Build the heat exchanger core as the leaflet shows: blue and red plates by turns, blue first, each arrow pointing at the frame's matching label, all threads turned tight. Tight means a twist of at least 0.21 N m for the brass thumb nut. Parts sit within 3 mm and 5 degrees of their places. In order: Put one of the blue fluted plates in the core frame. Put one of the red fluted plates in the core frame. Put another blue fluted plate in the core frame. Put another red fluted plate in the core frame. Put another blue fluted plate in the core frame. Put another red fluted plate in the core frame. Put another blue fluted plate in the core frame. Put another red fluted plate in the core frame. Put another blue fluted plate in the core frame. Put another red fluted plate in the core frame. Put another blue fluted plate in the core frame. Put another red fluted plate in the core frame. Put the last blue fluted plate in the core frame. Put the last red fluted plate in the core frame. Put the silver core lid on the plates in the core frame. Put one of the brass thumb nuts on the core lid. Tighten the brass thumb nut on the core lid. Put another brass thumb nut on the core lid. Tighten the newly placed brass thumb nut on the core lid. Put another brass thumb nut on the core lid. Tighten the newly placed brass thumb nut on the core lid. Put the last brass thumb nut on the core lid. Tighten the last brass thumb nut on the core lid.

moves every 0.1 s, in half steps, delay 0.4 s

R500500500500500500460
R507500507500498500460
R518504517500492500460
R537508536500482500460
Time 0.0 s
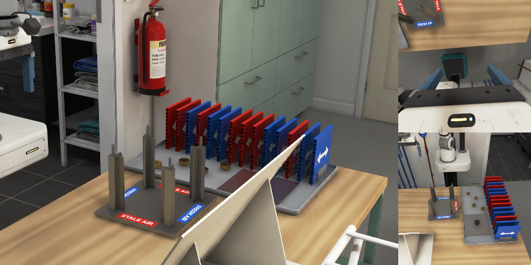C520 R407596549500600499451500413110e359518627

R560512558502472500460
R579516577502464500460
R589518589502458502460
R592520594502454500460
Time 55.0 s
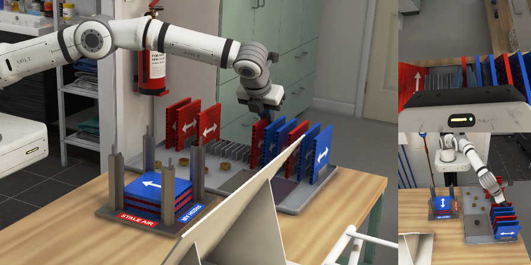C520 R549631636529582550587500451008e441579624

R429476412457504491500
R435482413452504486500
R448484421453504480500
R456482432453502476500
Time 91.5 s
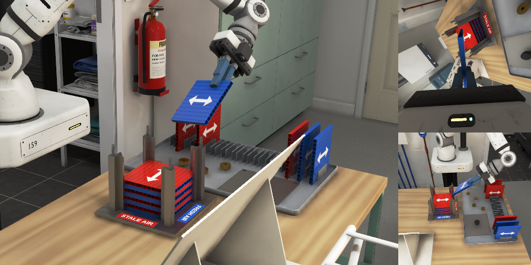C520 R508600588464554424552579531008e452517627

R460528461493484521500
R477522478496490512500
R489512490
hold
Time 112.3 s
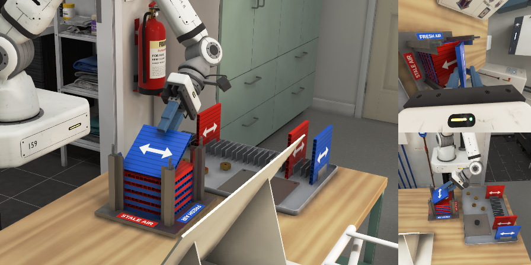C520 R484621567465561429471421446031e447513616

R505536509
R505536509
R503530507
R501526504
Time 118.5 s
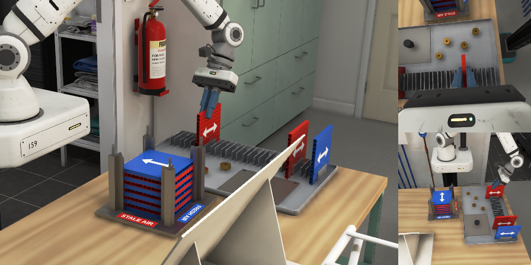C520 R508636644476586456413501549008e455524647

R485416439505500519500
R478422407507500530500
R475428389510500536500
R474432384512498536500
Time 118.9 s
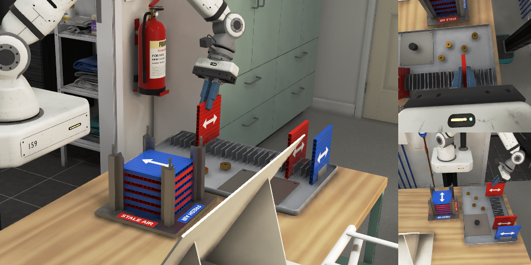C520 R507623640473586457413497549008e451519644

R470434384512498536500
R470436384512498536500
R471446380515500535500
R471456376517500535500
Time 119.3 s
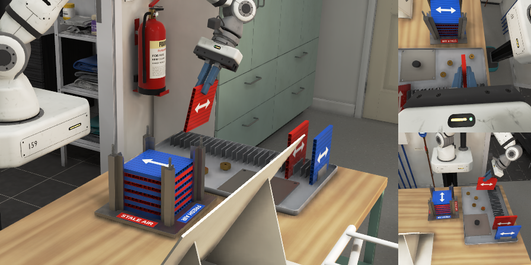C520 R501608617453580463416472547008e449515632

R470472372517500533500
R470486372519500531500
R470502372520500529500
R470510374520502526500
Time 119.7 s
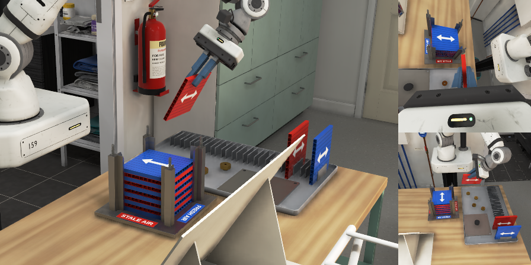C520 R496598595436571471425450543008e450516618

R472516384519502521500
R475518401515502519500
R482518432510500514500
R490516462507498507500
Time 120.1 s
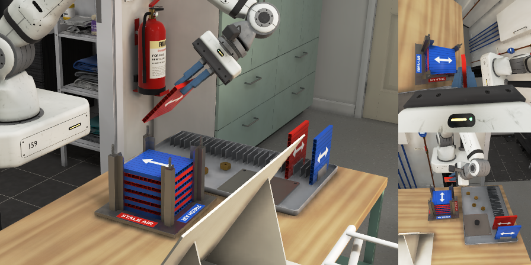C520 R490598569422560481437430535008e455523603

R496510485
hold
hold
hold
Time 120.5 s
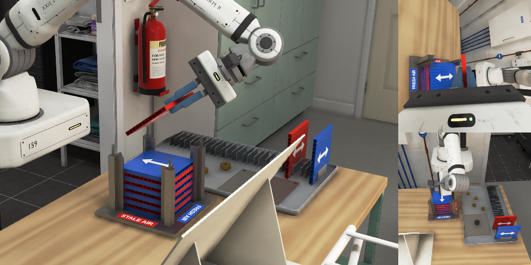C520 R486602553417554487445421528008e457530593

R495510503
R489522504498502500500
R489534504
R489542504
R493550503
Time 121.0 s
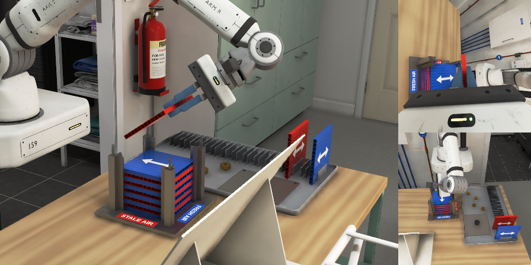C520 R486602553417554487445421528008e458530593

R495552503
R498544502
R496532501500500500523
R498516502
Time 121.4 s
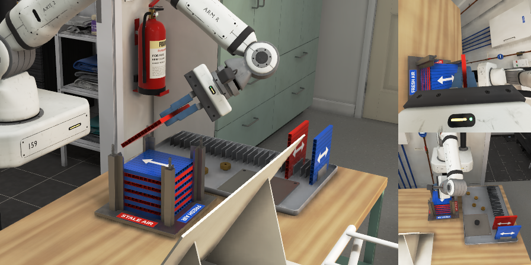C520 R484611554416553487445422529008e459532592

hold
hold
hold
hold
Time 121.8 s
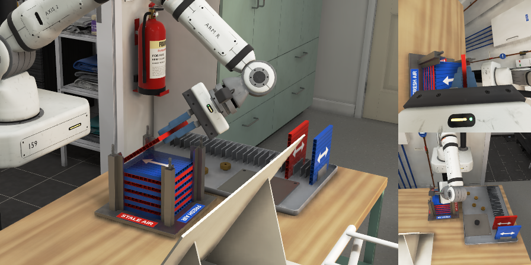C520 R483618554416553487445422529011e461535591

R500502500
R502514498
R507528495
R509534495
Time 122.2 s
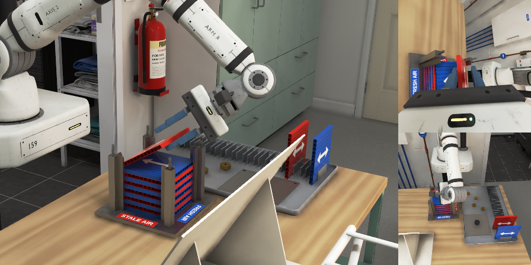C520 R483618554416553487445422529031e461535591

R509534495
R504530499
R502526498
R500518498
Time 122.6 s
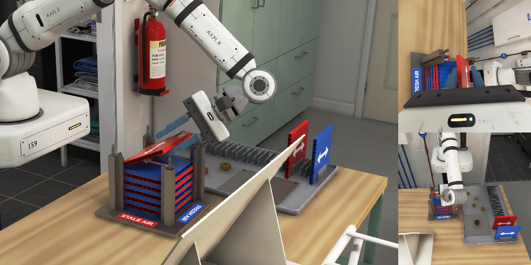C520 R485623553416553487445421529031e463539590

R502512498
R513504494
R522502489
R524506488
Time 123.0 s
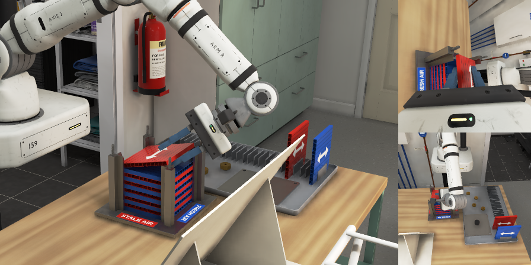C520 R485628553416553487445421529031e465543589

R520510489
R516508490
R513504492
hold
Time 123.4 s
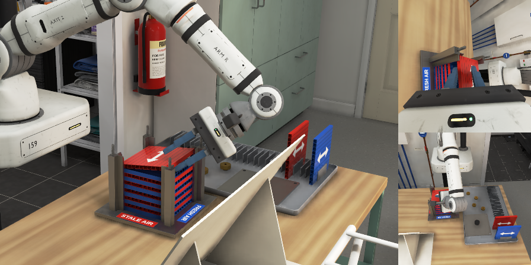C520 R489630551417553487445422529031e467546588

R502500498
hold
hold
R509488495
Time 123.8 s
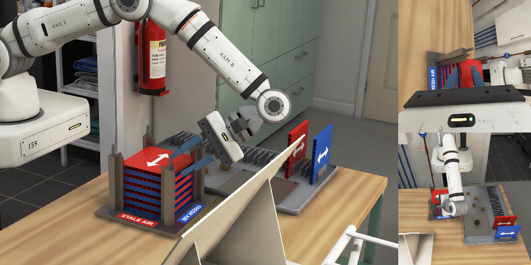C520 R492631550416553487445422529031e468550588

R521480493500502498492
R540488502510506487500
R556506517520512475500
R568520533526518466500
R572532542531522460500
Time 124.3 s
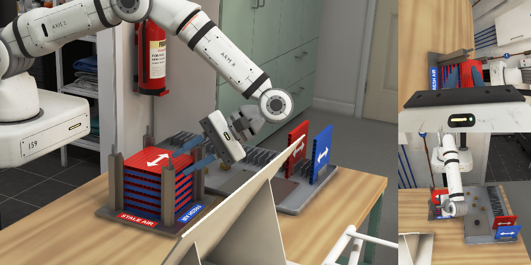C520 R494629549417554487445422529031e469551587

R574536546533524457500
R576536547533524457500
R578536547533524457500
R578536547534524455500
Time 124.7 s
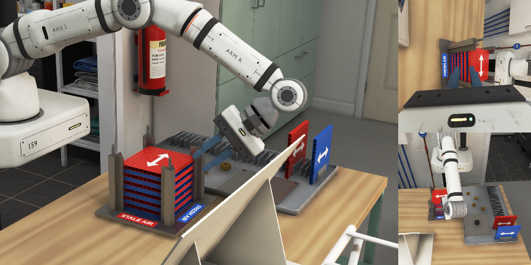C520 R507632555430571507432431523023e469555585

R580534547534524455500
R580532547533524457500
R584532548531526456500
R586530544531528456500
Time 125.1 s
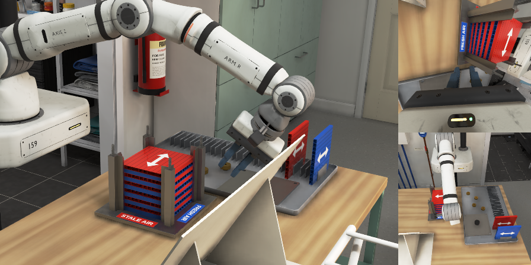C520 R523639564457584535417449521023e469558582

R584526544531528456500
R586526544531528456500
R588526546529528456500
R588526546529528458500
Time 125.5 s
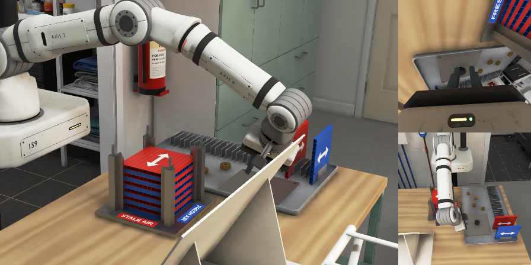C520 R542646575495579560408473528023e469562579

R582520545526526462500
R572518544521524467500
R551512536514516478500
R532506529508508489500
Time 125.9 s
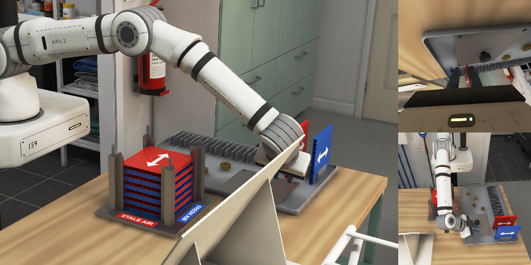C520 R558650583525564572409490540023e470568578

hold
R505502507
R500500500500502500500
hold
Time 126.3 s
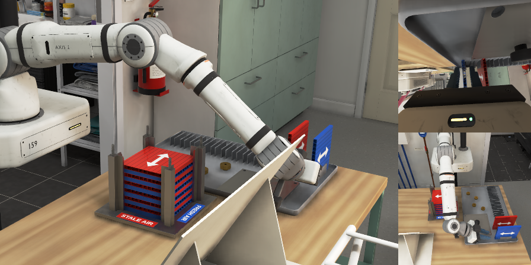C520 R569653590542551575413500549023e473574580

hold
R504500511500500498500
R511498520
R519498533
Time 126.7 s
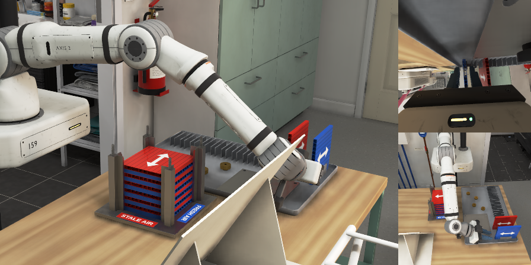C520 R570653591543550575413500550023e473574581

R522498538
R521500536
R514500527
R508500513
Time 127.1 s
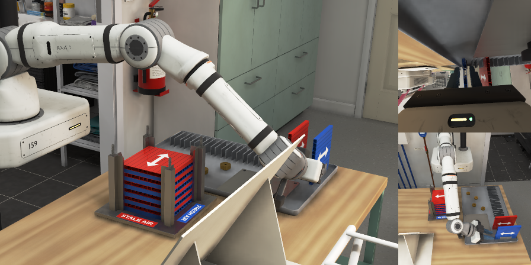C520 R572653595543550575413501550023e474574583

hold
hold
R498498500500500500484
hold
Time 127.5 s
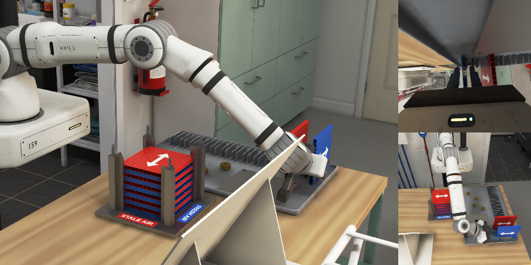C520 R575653601544550575413501550023e476575586

hold
hold
hold
hold
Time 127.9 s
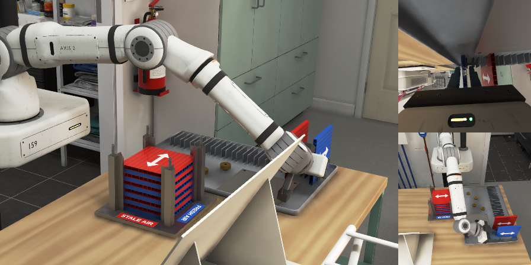C520 R575653601544550575413501550009e476575586

R500500500500500500497
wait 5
R500486500
R498468500
R493444491500498500500
R481432477497498504500
R458432447492494511500
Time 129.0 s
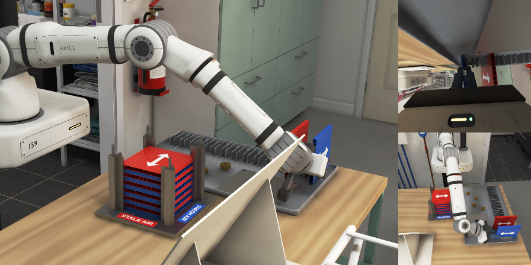C520 R575653601543550575413500550008e476575586

R435442423489492517500
R420450406487488520500
R414452407484486524500
R408448416481484527500
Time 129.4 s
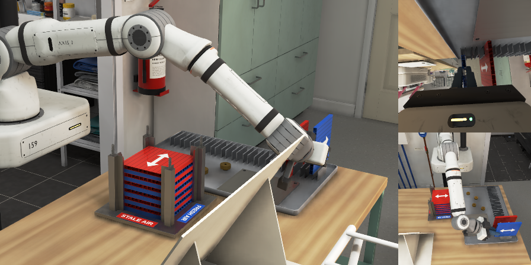C520 R573641597542552575413500549008e472564584

R400442427479482531500
R395436447478478537500
R392428465475476541500
R397424488475474545500
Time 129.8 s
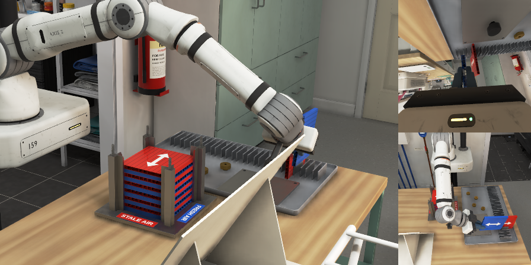C520 R554629577525566571410489541008e465554577

R400420504475472545500
R405420513474472547500
R407420513474472547500
R408428508473472544500
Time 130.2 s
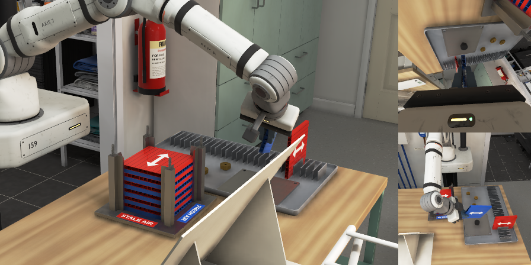C520 R532615569494580560409471531008e459541579

R409440498471472544500
R413458484469472544500
R419476473467474541500
R424498457467474541500
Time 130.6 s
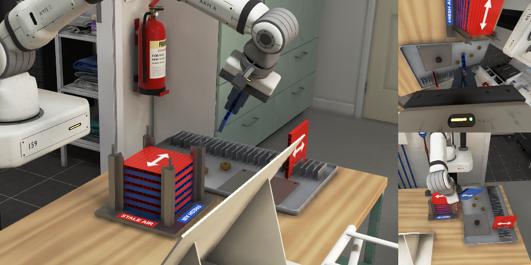C520 R515601571463583543416451523008e456531588

R430512446467474541500
R442526442470478538500
R456530444473480532500
R470528457480486523500
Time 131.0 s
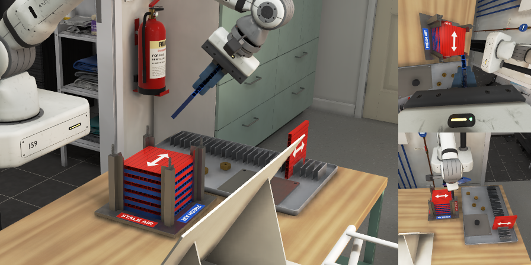C520 R498594567435575515429434522008e454525593

R484524473490490513500
R494514487495494505500
hold
hold
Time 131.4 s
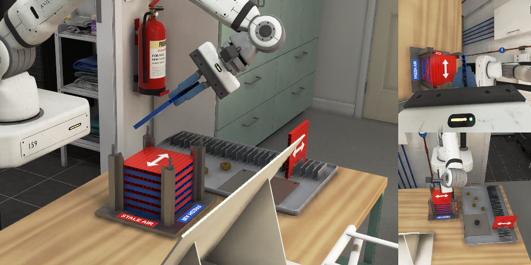C520 R487599555418557491443423527008e456529593

hold
R495510503
R491522505
R491532505
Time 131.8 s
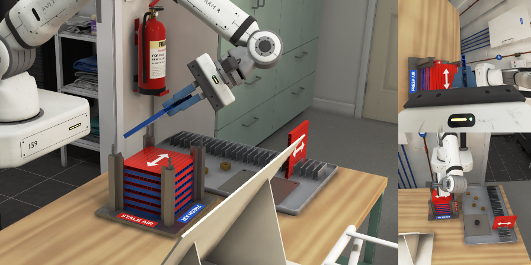C520 R486601553417554487445421528008e457530593

R491540505
R493546505
R495546503500502500500
R498538502
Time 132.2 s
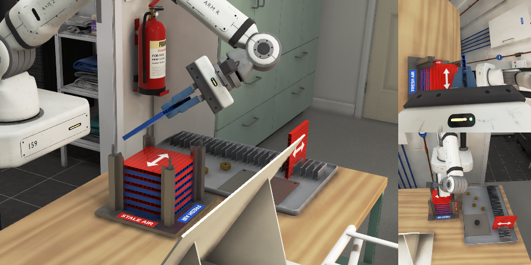C520 R485604553417554486445421528008e458530593

R498528502500500500523
R498514502
hold
hold
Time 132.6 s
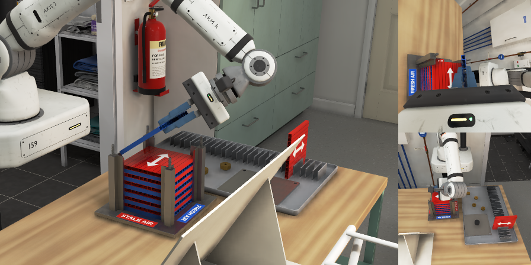C520 R484613554416553487445421529008e460533592

hold
hold
R500502500
R502514498
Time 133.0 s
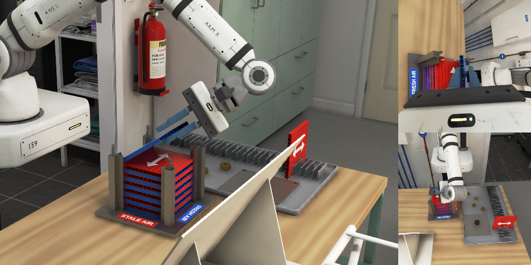C520 R483616554416553487445421529031e460534592

R507528497
R509534495
R507534495
R505530497
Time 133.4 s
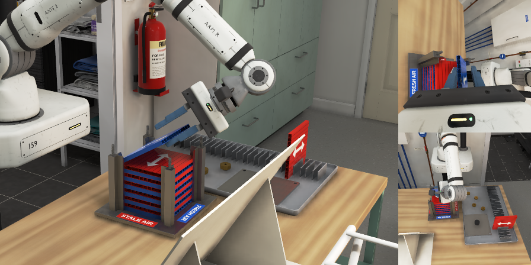C520 R484617554417553487445421529031e461535591

R502526498
R502518500
R502512498
R511506494
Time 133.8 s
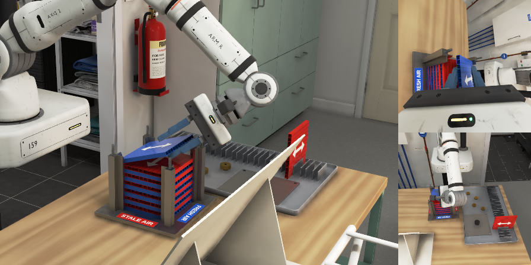C520 R485624553416553487445421529031e464540590

R522502487
R524506488
R520510491
R516508490
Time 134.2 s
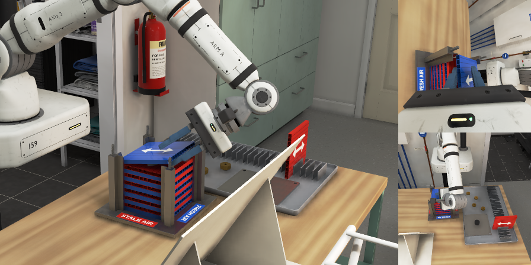C520 R486627553416553487445421529031e465543589

R515506492
R509500495
hold
hold
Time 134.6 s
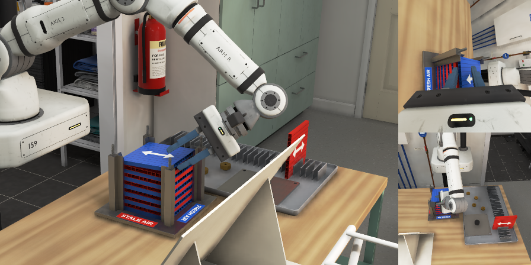C520 R491628550416553487445421528031e467548588

hold
R509490495
R521482493500502498492
R545486499508506487500
R567498513516510476500
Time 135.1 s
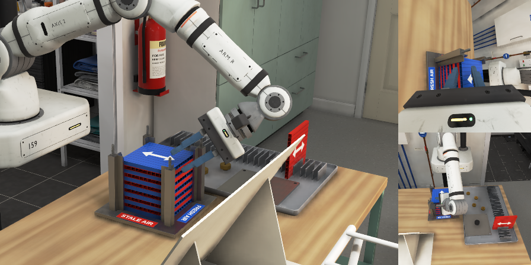C520 R492628550416553487445421529031e468549588

R578512529524514465500
R576526545529516460500
R568532555531520456500
R561532560531522456500
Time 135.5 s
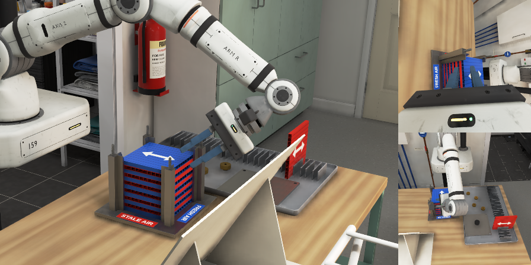C520 R501626550421561493440425527023e469552587

R561530564531522456500
R563530565531522456500
R562530567531524458500
R563530565533524459500
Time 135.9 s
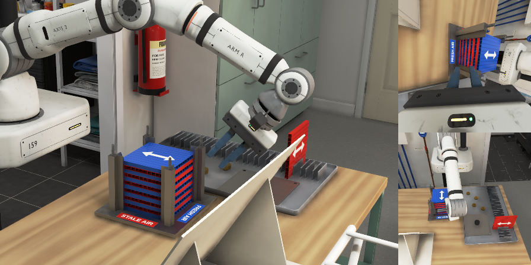C520 R515632561442580517423440521023e469553586

R565530565533524457500
R565528563531526456500
R567524565529528458500
R568522566529528460500
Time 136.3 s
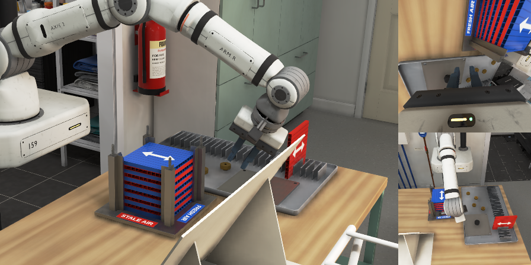C520 R528638574471586542411459522023e467551585

R569526564529528460500
R562534555529528460500
R550542540524526463500
R538546528519524469500
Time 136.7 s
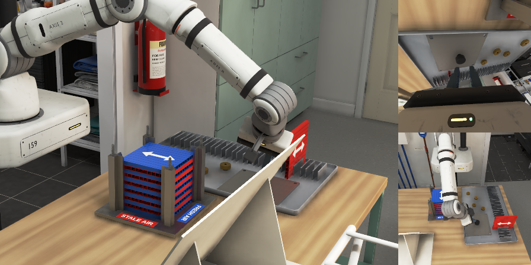C520 R542643587505578562407480532023e467550584

R527536523511518480500
R519522519506510489500
R510508514
hold
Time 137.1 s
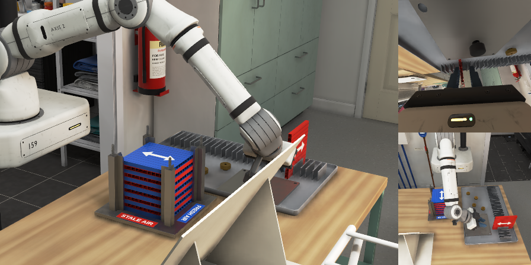C520 R553651596534561571411497546023e469555584

hold
hold
hold
R505500509500502498500
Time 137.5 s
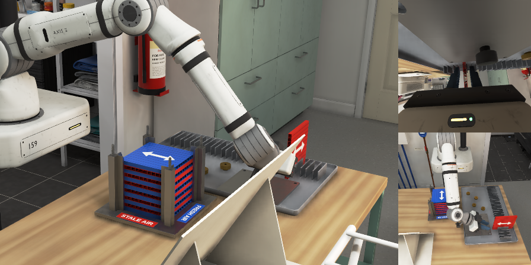C520 R556654599540558571413500549023e470557585

R511500520
R519500531500500498500
R523500536
R519500533
R514500527
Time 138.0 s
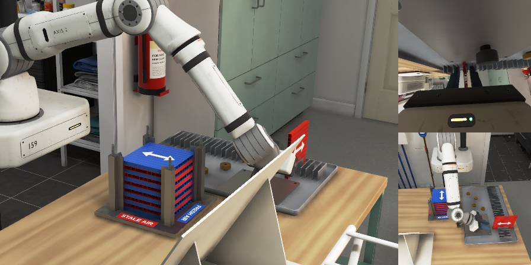C520 R557654602541557571413500550023e470557586

R508500513
hold
hold
R498500500500500500484
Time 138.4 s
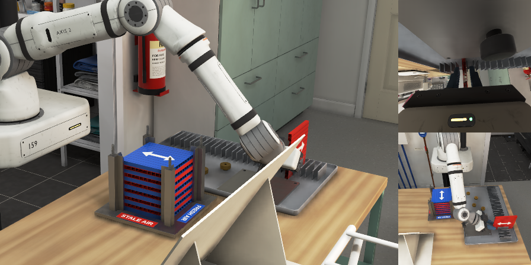C520 R561654607541557571413501550023e472558590

hold
hold
hold
hold
hold
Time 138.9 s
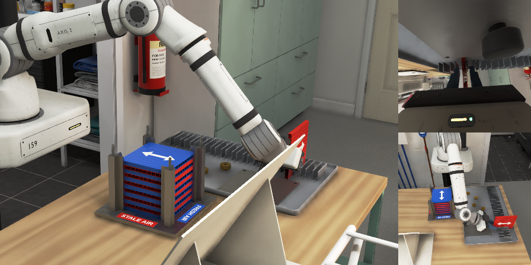C520 R561654608541557571413501550015e473558590

hold
R500498502500500500497
hold
hold
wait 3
